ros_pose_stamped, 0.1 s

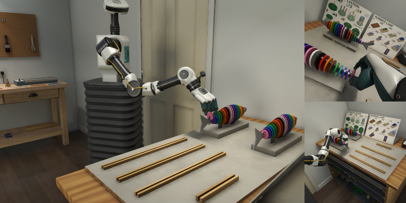R 638 -385 129, 15 17 -97, 80 -60 2, 18, tips 15 24 124, 15 69 125, 6 44 62, -10 42 56, -22 42 51. Base. Camera 653 -1526 439, -25 94 -22, 97 26 -1
pose: {position: {x: 0.6375, y: -0.3854, z: 0.1290}, orientation: {x: -0.887, y: -0.447, z: -0.108, w: 0.041}}
gripper: {position: 0.0178}
thumb: {thumb_x: 0.0154, thumb_y: 0.0241, thumb_z: 0.1244}
index: {index_x: 0.0152, index_y: 0.0694, index_z: 0.1251}
middle: {middle_x: 0.0062, middle_y: 0.0445, middle_z: 0.0625}
ring: {ring_x: -0.0104, ring_y: 0.0420, ring_z: 0.0563}
little: {little_x: -0.0219, little_y: 0.0417, little_z: 0.0512}
base: {forward: 0.0000, left: 0.0000, turn_left: 0.000}

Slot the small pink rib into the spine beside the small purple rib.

pose: {position: {x: 0.6373, y: -0.3851, z: 0.1239}, orientation: {x: -0.887, y: -0.447, z: -0.108, w: 0.042}}
gripper: {position: 0.0024}
thumb: {thumb_x: 0.0163, thumb_y: 0.0358, thumb_z: 0.1221}
index: {index_x: 0.0166, index_y: 0.0585, index_z: 0.1225}
middle: {middle_x: 0.0062, middle_y: 0.0445, middle_z: 0.0624}
ring: {ring_x: -0.0106, ring_y: 0.0422, ring_z: 0.0562}
little: {little_x: -0.0215, little_y: 0.0417, little_z: 0.0511}
